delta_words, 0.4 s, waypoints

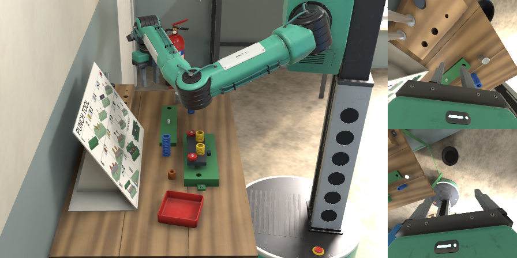R 36 627 2008, 0 100 0, 14 0 99, 110. L -143 836 1641, 1 100 0, 81 -1 59, 40. Base. Camera 962, 1 53 85, 100 -2 0

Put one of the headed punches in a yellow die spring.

R away 1 tipaway 0 L left 110 down 19 away 55 cw 19 tipleft 1 B500500500
